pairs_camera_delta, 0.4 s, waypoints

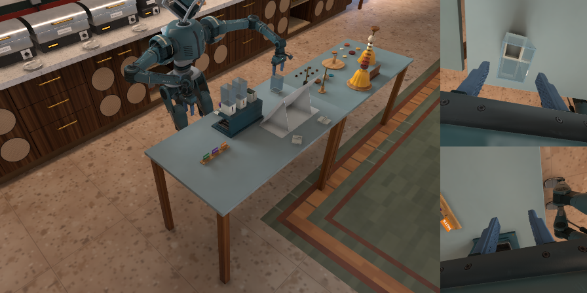R -186 -211 2046, 3 76 65, -70 -45 56, 48. L 413 -537 2420, 2 76 65, -73 46 -51, 77. Base. Camera 1362, -2 -75 -66

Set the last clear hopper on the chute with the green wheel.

R: position x=+0 y=+0 z=+0 | L: position x=+2 y=+51 z=+41 rotation rx=+0.0 ry=+0.4 rz=+0.2 | base forward=+0 left=+0 turn_left=+0.0
